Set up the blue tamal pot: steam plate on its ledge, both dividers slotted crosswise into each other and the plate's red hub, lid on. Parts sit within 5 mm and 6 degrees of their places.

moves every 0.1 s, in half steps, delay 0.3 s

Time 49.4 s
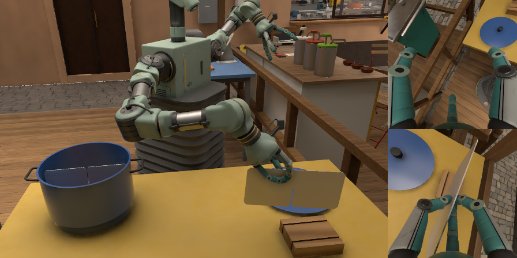C524 R558618429563578496492501400000t500491646i505504645m495504646e454583451 L597564608552573456446488417142t500582647i571459647m429459647e562535703

R368416476501544496500
R372418477501542496500
R390430481501536498500
R414444485501530498500
R446464491
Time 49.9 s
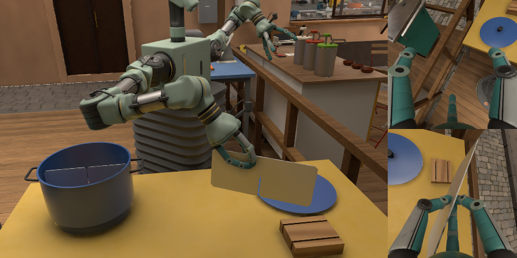C524 R532602422561576478463503407000t500491646i505504645m495504646e431575454 L597564608552573456446488417142t500582647i571459647m429459647e562535703

R470480495
R487490499500504500500
hold
hold
hold
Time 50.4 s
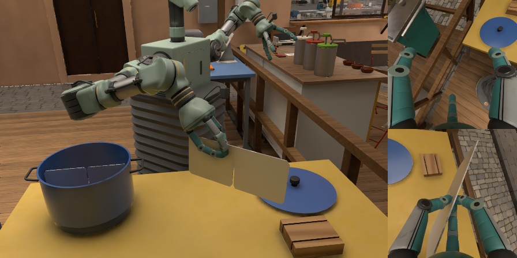C524 R517592419557575468447504415000t500491646i505504645m495504646e419570458 L596564608552573456446488417142t500582647i571459647m429459647e562534703

B500501497
B500504490
B500508479
B500513467
B500517455
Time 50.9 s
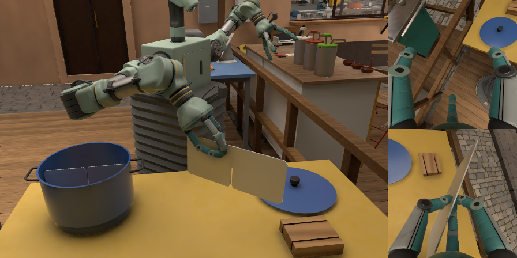C524 R515592419557576467446504416000t500491646i505504645m495504646e419570458 L597564607552573456446488417142t500582647i571459647m429459647e562535703

B501521445
B501525436
B501528428
B501530421
B502531417
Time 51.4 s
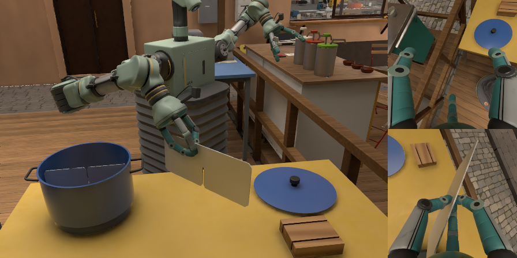C524 R495592421552576460435504424000t500491646i505504645m495504646e407570471 L602564597545573449435488425142t500582647i571459647m429459647e579535697

B502532414
B502533413
B502533414
B502532416
B502530420
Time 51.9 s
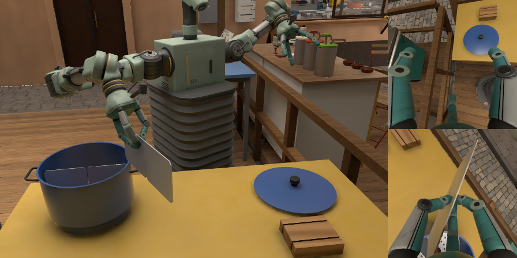C524 R457592435539576447416504445000t500491646i505504645m495504646e387570506 L609564574529573438417488446142t500582647i571459647m429459647e613534677

R500496502 B501528426
B501525434
B501522443
B501518453
B500514463
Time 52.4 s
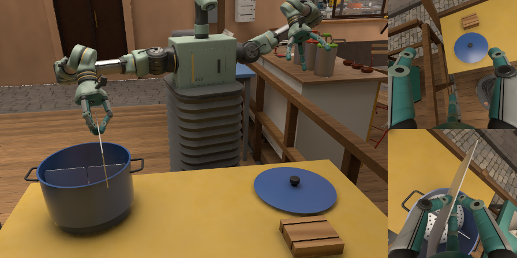C524 R426592458523576439405504470000t500491646i505504645m495504646e377570547 L609564550511573433405488471142t500582647i571459647m429459647e642534648

B500509475
B500505487
hold
hold
hold
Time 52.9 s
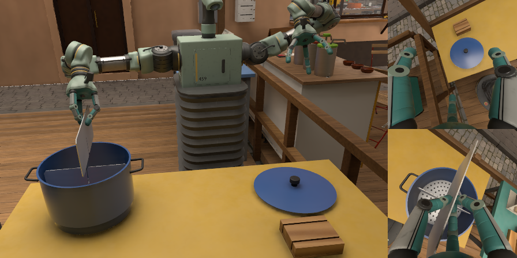C524 R413592472514576436401504483000t500491646i505504645m495504646e376570570 L607564539502573432402488484142t500582647i571459647m429459647e654534629

hold
R503496503498500500500
hold
hold
hold
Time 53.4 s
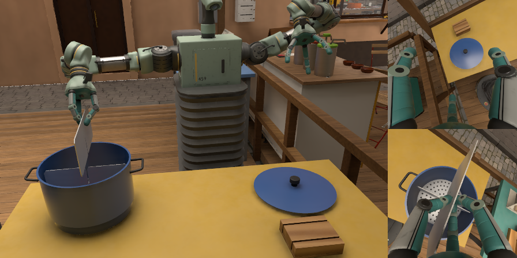C524 R412592472514576436401504484000t500491646i505504645m495504646e376570571 L606564538502573432402488484142t500582647i571459647m429459647e654535628

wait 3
R486506512496504499500
R474516521494508500500
R473532523491508498500
R480544519
R491556513
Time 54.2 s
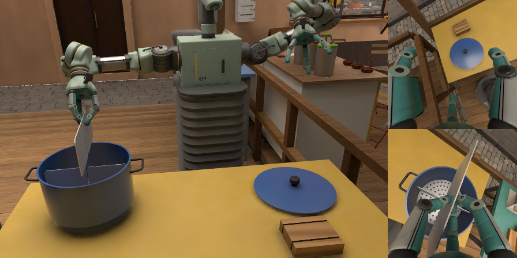C524 R412592472514575435401504484000t500491646i505504645m495504646e376570571 L606564539502573432402488484142t500582647i571459647m429459647e654535628

R498562507
R500564502
R500566502
R501568504
R501568504
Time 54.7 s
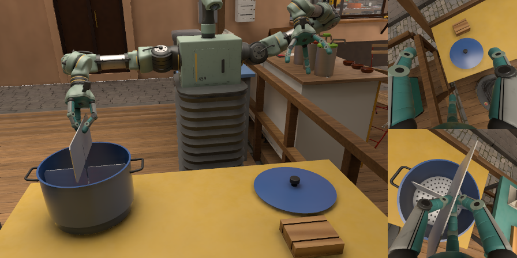C524 R408601475512573432401505487000t500491646i505504645m495504646e374569579 L606564539502573432402488484142t500582647i571459647m429459647e654535628

R501564504
R501560504
R501552504
R501546504
R500540502
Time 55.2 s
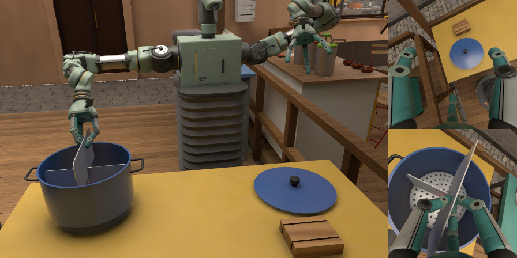C524 R408615475512573432401505487000t500491646i505504645m495504646e374570580 L606564539502573432402488484142t500582647i571459647m429459647e654535628

R500540502
R500538502
R503538503
R501538504
R501538504
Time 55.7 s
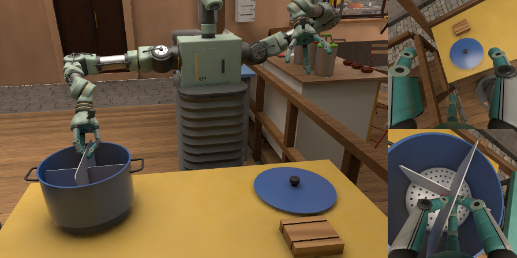C524 R408623475512573432401505487000t500491646i505504645m495504646e374571579 L606564539502573432402488484142t500582647i571459647m429459647e654535628

R501538504
R500534502
R501524504
hold
hold
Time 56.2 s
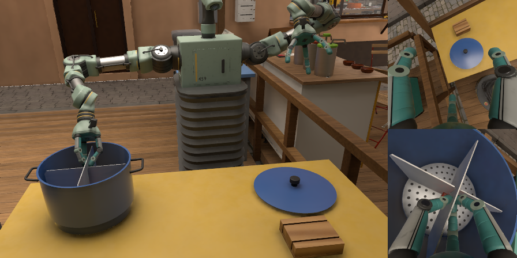C524 R408632475512573432401505487000t500491646i505504645m495504646e374573578 L606564539502573432402488484142t500582647i571459647m429459647e654535628

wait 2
R500498502t500511494i486492491m514491490
R500496502t500501500i499500500m501500500
R500494502t500498500i501501500m499501500
R501490504t500497500i502501500m498501500
R501468510t500497499i503501499m497501499
R499442521t500492500i507503500m492504500
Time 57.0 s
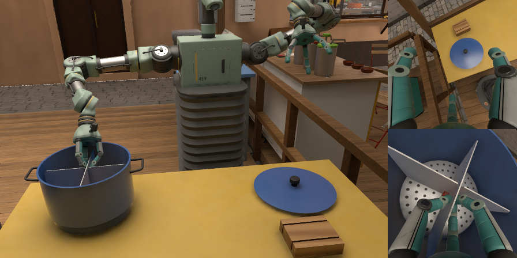C524 R408636475512573432401505487000t500491646i506504646m495505646e375574578 L607564539502573432402488484142t500582647i571459647m429459647e654535628

R495404530500498500500t500485500i515508500m483508500
R501382537502496500500t500478500i520511500m478511500
R533382531503488497500t500484500i517509500
R571400521505480495500m490505500
R608428512505476495500
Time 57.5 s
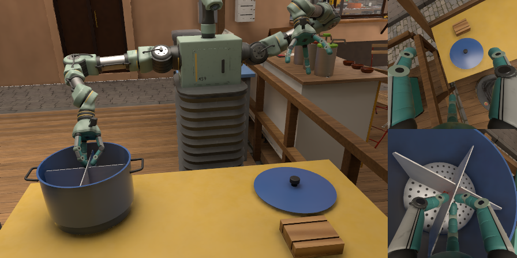C524 R408629477512573432401505487018t500481646i514508646m487509647e374571580 L606564538502573432402488484142t500582647i571459647m429459647e654534628

R634452507505474495500
R646468506505474495500
R651480509505474495500
R653488509505476495500e530534406
R651494511507476494500
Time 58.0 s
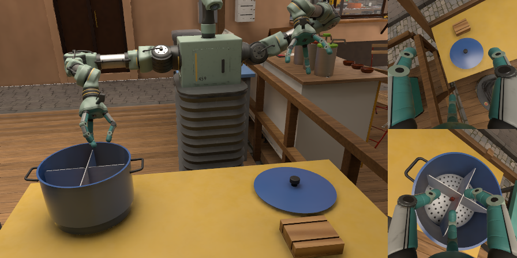C524 R420612481521574436403507477053t500465646i530517646m470517646e374569580 L607564539502573432402488484142t500582647i571459647m429459647e654534628

R653504509507476496500
R651512509507474496500
R650524507505474497500
R648530508505474495500
R648536508505476495500
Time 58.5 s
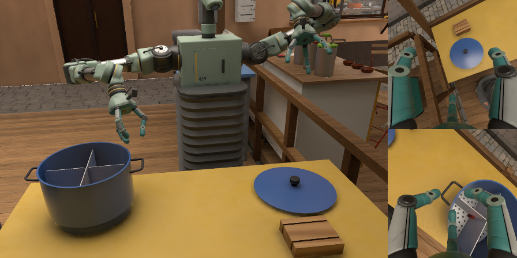C524 R449610483533575443408512462053t500465646i530517646m470517646e379576564 L607564539502573432402488484142t500582647i571459647m429459647e654534628

R647540508507476496500
R647542508507476496500
R647542508507476496500
R647542508505474497500
R647542508505474497500
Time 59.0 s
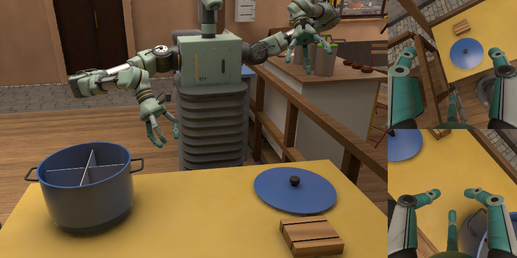C524 R478616484544577453416516448053t500465646i530517646m470517647e391584544 L607564539502573432402488484142t500582647i571459647m429459647e654534628

R647542508505474497500
R647540508507476496500
R647540508508476498500
R645540509508476498500
R645540509506474499500
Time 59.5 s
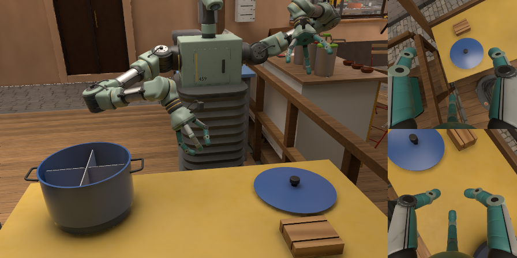C524 R506625485552578464426520436053t500465646i530517646m470517646e410592528 L607564539502573432402488484142t500582647i571459647m429459647e654535628

R645542509506474499500
R646542506506474499500
R646542506506476499500
R646540506508476498500
R645540509508476498500
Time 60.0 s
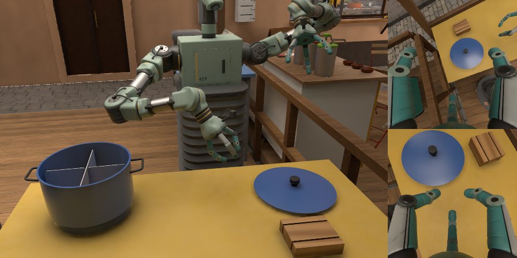C524 R534633487558579477437524426053t500465646i530517646m470517647e432598517 L607564539502573432402488484142t500582647i571459647m429459647e654535628

R640540508506476499500
R634538507506476499500
R613532506504480499500
R588524506504484499500
R555514505
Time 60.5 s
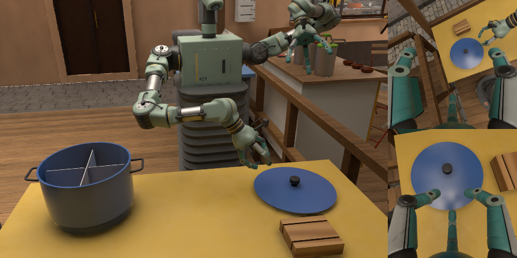C524 R562641488561579491450529418053t500465646i530517646m470517647e458602513 L607564539502573432402488484142t500582647i571459647m429459647e654534628

hold
hold
hold
hold
hold
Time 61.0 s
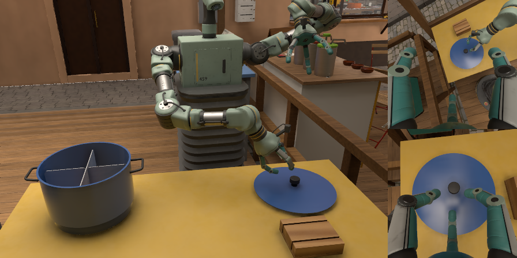C524 R579646489561579499459531414053t500465646i530517646m470517646e476603514 L607564539502573432402488484142t500582647i571459647m429459647e654534628

hold
R499496502
hold
R496496501
hold
R496496501
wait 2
R510514499
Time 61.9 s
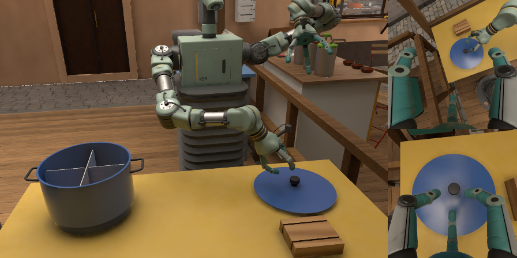C524 R579646489561579499459531414053t500465646i530517646m470517646e476603514 L607564539502573432402488484142t500582647i571459647m429459647e654534628

R520530497
R532548496
R536552495
R536548495e552528526
R531542498
R527534501
R521530503
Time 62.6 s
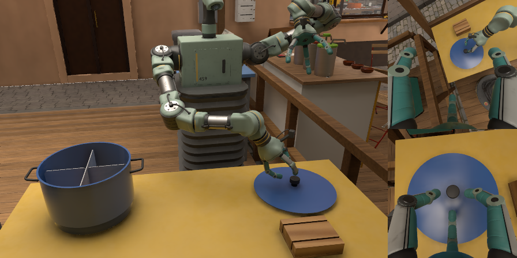C524 R583652488561579499459531414053t500465646i530517646m470517646e481605516 L607564539502573432402488484142t500582647i571459647m429459647e654534628

R515520502
hold
hold
hold
Rm497502501
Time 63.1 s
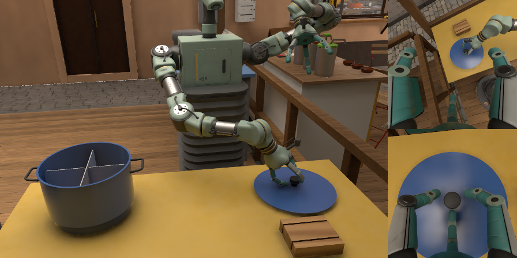C524 R588659488561579499459531414053t500465646i530517646m471517646e488609519 L607564539502573432402488484142t500582647i571459647m429459647e654534628

R499502502500500498500m496502501
Rm495503502
hold
Rt500504500i497499500m500500502
Ri496498500m502499501
Rt500504500m503499501
Rt500504500i497498500m503498500
Rt500504500i497498500m503498500
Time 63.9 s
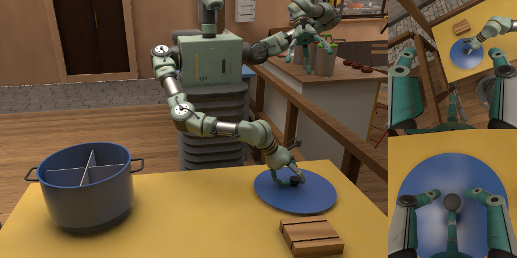C524 R589660488562579499459531414051t500466646i530517646m473516646e489609520 L607564539502573432402488484142t500582647i571459647m429459647e654534628

Rt500504500i497498500m499501500
Rt500504500i497498500
Rt500504500i497498500
Rt500504501i497498501m498501501
Rt500504500i497498500
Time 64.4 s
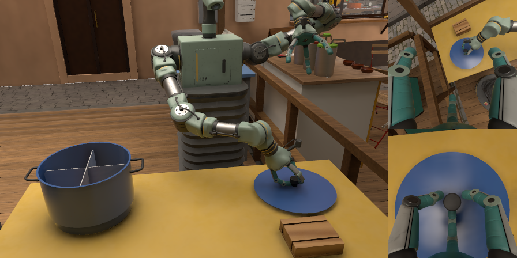C524 R589660488562579499459531414039t500473646i525514646m477513646e489609520 L607564539502573432402488484142t500582647i571459647m429459647e654534628

Rt500501500i496498500
Rt500499500i495498500
Rt500505498i495498498m503497499
Rt500515494i485492492m515491494
Rt500523489i476486485m524486487
hold
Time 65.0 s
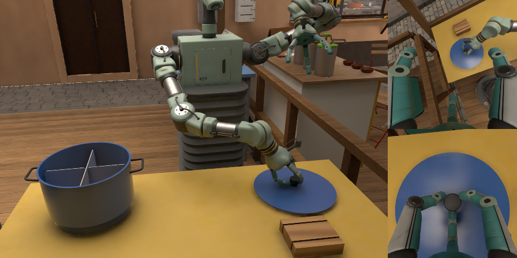C524 R589660488562579499459531414034t500477647i521512647m477514646e489609520 L607564539502573432402488484142t500582647i571459647m429459647e654534628

R496492501t500517492i481489489m519489490
R496466501
R490436501500502500500
R473400499500508498500t500517492i480488489m520488490
R448380499500516498500t500519490i478486486m523486487
R413382497500524498500t500521489i476484484m526485485
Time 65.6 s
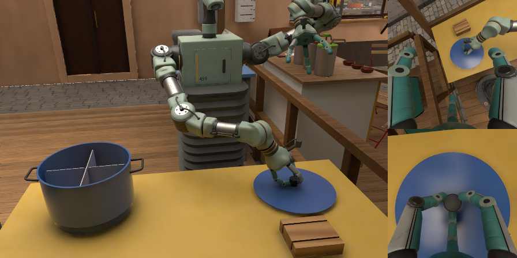C524 R589660488561579499459531414029t500479646i519511646m478513646e489609520 L607564539502573432402488484142t500582647i571459647m429459647e654534628

R385394494500532500500t500522488i475483483m527484483
R364414491500540500500t500522489e368472478
R353428490500544500500e365480489
R349438489500546500500e368486499
R349440489502544500500e371480504
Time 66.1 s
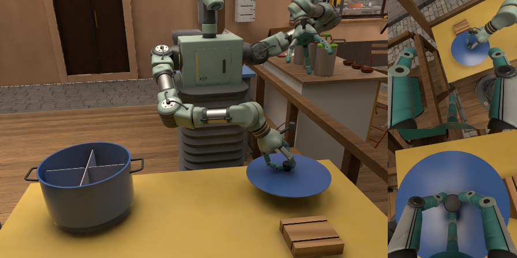C524 R579641487561579492451531419029t500480646i518511645m478513646e475601513 L607564539502573432402488484142t500582647i571459647m429459647e654534628

R349442489502544500500
R349440489502546500500
R347440489500546500500
R347440489500546500500
R347442489500546500500
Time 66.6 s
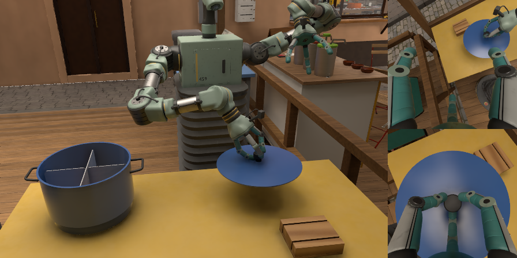C524 R551630484557579476430531436028t500480646i518511645m478513646e450597512 L607564539502573432402488484142t500582647i571459647m429459647e654535628

R348442487500546500500
R348442487500546500500
R348442487500546500500
R348444487500546500500
R348446487500546500500
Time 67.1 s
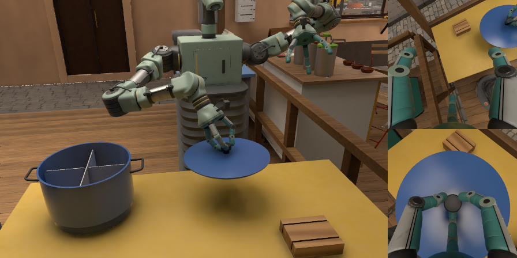C524 R523619481547579460414531460028t500480646i518511645m478513646e428590517 L607564539502573432402488484142t500582647i571459647m429459647e654535628

R346454487500546500500
R344462488500548500500
R342472488500548502500
R342480488500548502500
R342486487500548502500
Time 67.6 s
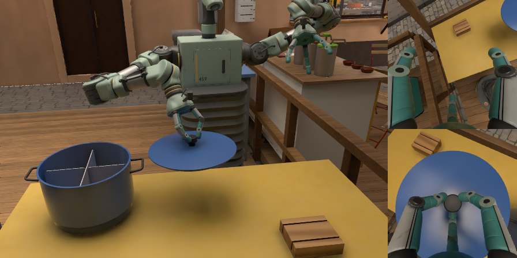C524 R494610477534579448406532487028t500480646i518511645m478513646e409582526 L607564539502573432402488484142t500582647i571459647m429459647e654535628

R342488487500548500500
R342490487500548500500
R342490488500548500500
R346490487500548500500
R352490488500546500500t499521489m528484483
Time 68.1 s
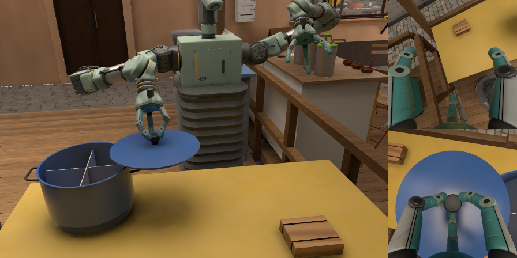C524 R467607474518579441406531514028t500480646i518511645m478513646e394578540 L607564539502573432402488484142t500582647i571459647m429459647e654535628

R373490489500540500500
R401492492500532500500
R437492497
hold
R488494503
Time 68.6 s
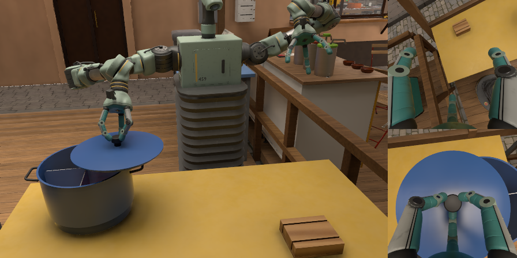C524 R437606471499579439415532542028t500480646i518511645m478514646e385576552 L606564539502573432402488484142t500582647i571459647m429459647e654535628

R497494503500502502500
hold
hold
hold
hold
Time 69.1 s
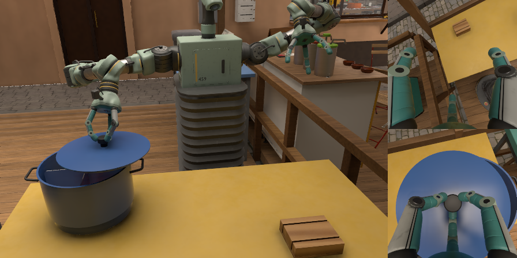C524 R427605470492579439420531551028t500480646i518511645m478514646e383575555 L606564538502573432402488484142t500582647i571459647m429459647e654535628

hold
hold
R503494503
hold
Rt499521490i476483484m528483482
R503496503
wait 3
R475492500
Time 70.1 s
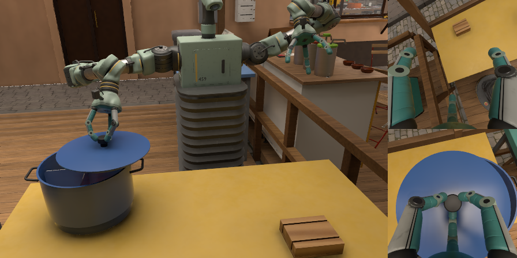C524 R427605470492579440420531551028t500480646i518511645m478513646e384575554 L606564538502573432402488484142t500582647i571459647m429459647e654535628

R450492496502500500500
R419492492
R409498490503500497500
R419512492
R441526494
R468538498
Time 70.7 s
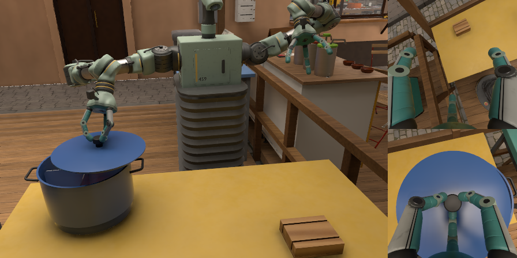C524 R421605469492580440420531552028t500480646i518511645m478513646e382574557 L607564538502573432402488484142t500582647i571459647m429459647e654535628

R485542500
R499540502
R501534504
R501522504
hold
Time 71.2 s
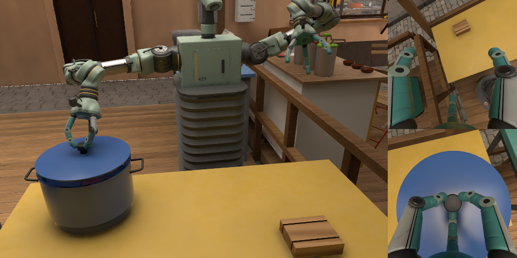C524 R410610467493580441420531552028t500480646i519511645m478513646e380575562 L606564539502573432402488484142t500582647i571459647m429459647e654535628

hold
R501500504
hold
hold
Rt500511495i487492494m515491493
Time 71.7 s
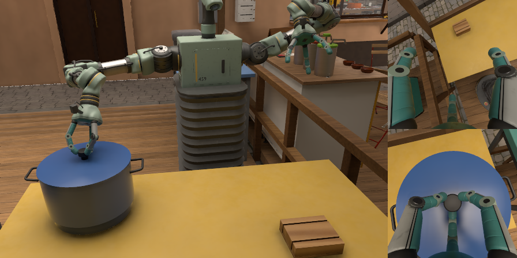C524 R410615467493580441420531552028t500480646i519510645m479513645e380576562 L606564539502573432402488484142t500582647i571459647m429459647e654535628

Rt500501500i499500500m500500501
R500498502t500499500i501501500m499501500
R500496502t500497500i502501500m498501500
R500494502t500497500i502501500m497502500
R501488504t500490499i507504500m492504500
R503470520t500483500i514508501m482510501
R505446536t500478500i518511501m473515500
R508416556m473515499
R509390568i509506500m488506500
R510374572m503498500
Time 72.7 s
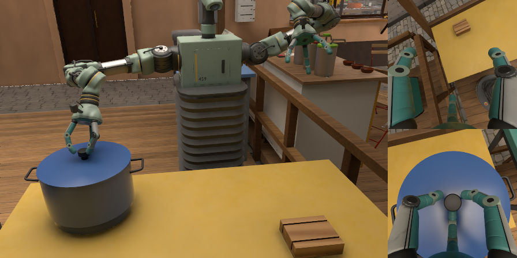C524 R410614467493580441420531552048t500468646i527515646m472517646e380576563 L607564538502573432402488484142t500582647i571459647m429459647e654535628

R509370568m509495501
R508386558
R505410544
R503442528m502499500
R502468516
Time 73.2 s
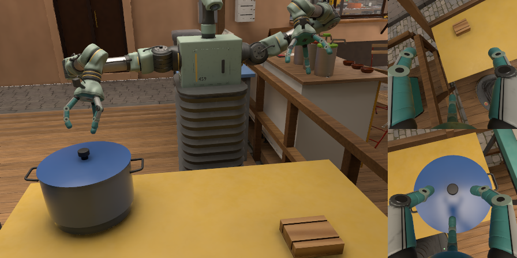C524 R412596478493580441420531552083t500452647i541524647m454526646e377570568 L607564539502573432402488484142t500582647i571459647m429459647e654535628

hold
hold
hold
hold
hold
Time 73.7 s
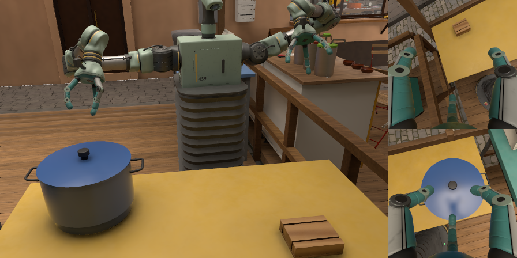C524 R412584484493580441420531552080t500452647i541524647m458524647e377568568 L607564539502573432402488484142t500582647i571459647m429459647e654535628

hold
hold
hold
hold
hold
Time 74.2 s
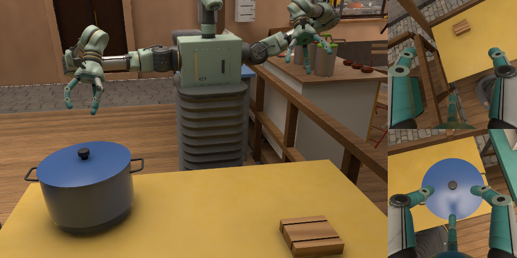C524 R412584484493580441420531552080t500452647i541524647m458524647e377568568 L607564539502573432402488484142t500582647i571459647m429459647e654535628

hold
hold
hold
hold
hold
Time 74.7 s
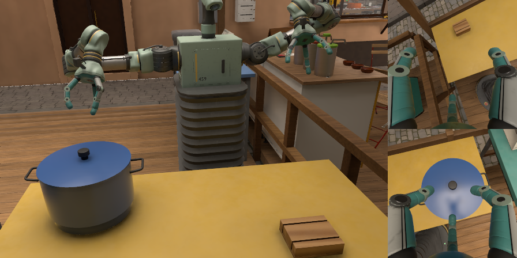C524 R412584484493580441420531552080t500452647i541524647m458524647e377568568 L607564539502573432402488484142t500582647i571459647m429459647e654535628

done
